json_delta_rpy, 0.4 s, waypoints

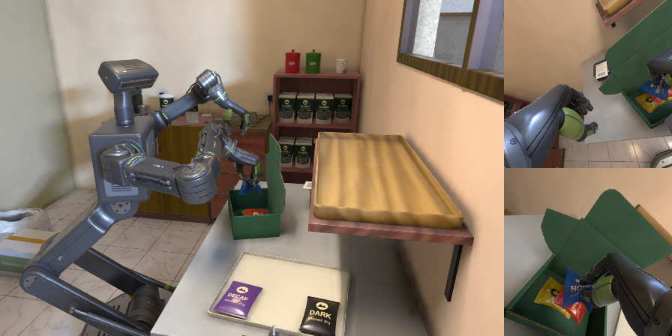R 452 -121 154, 16 3 -99, 99 3 16, 6, tips 11 30 125, 23 49 125, 5 53 126, -13 49 122, -28 49 109. L 415 71 282, 0 0 -100, -100 0 0, 23, tips 15 -28 125, 21 -66 125, 4 -66 125, -12 -67 122, -27 -69 109. Base. Camera 325 -1320 636, 10 94 -34, 99 -11 0

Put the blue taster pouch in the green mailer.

{"right": {"position": {"x": 3.9, "y": -10.5, "z": -20.0}, "grip": 0.01, "thumb": {"thumb_x": 5.6, "thumb_y": 23.3, "thumb_z": -7.5}, "index": {"index_x": -3.2, "index_y": -12.5, "index_z": -5.2}, "middle": {"middle_x": -0.2, "middle_y": -6.5, "middle_z": -2.9}, "ring": {"ring_x": 0.1, "ring_y": -1.1, "ring_z": -1.3}, "little": {"little_x": 0.1, "little_y": 0.0, "little_z": 0.0}}, "left": {"position": {"x": 0.3, "y": -0.5, "z": -0.1}, "rotation": {"roll": 0.0, "pitch": -0.1, "yaw": 0.0}, "grip": 0.25, "thumb": {"thumb_x": -0.1, "thumb_y": -0.1, "thumb_z": 0.0}, "index": {"index_x": 0.0, "index_y": 0.4, "index_z": 0.5}, "middle": {"middle_x": 0.0, "middle_y": 0.7, "middle_z": -0.4}, "ring": {"ring_x": 0.0, "ring_y": -0.8, "ring_z": 0.0}, "little": {"little_x": 0.1, "little_y": -0.4, "little_z": -0.1}}, "base": {"forward": 0.1, "left": 0.0, "turn_left": 0.0}}
